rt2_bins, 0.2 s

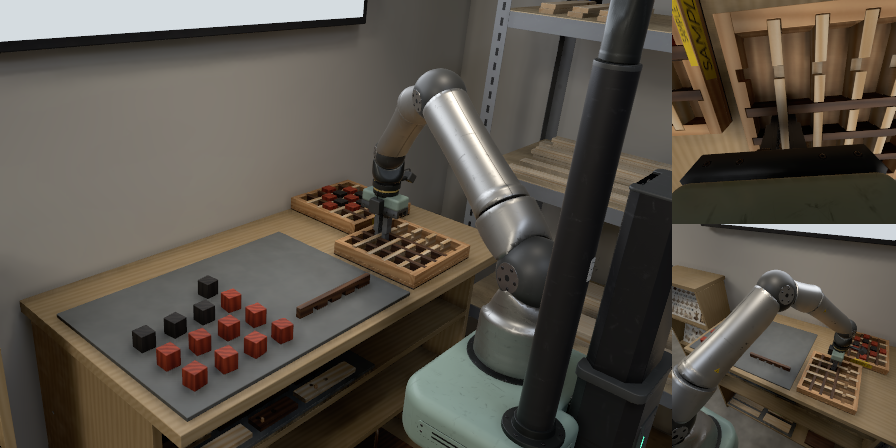R 570 -305 829, 0 -1 -100, -100 -2 0, 11. Camera -338 930 1530, 60 -69 -40, -74 -67 6

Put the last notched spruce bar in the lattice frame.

0 128 128 128 128 128 128 195
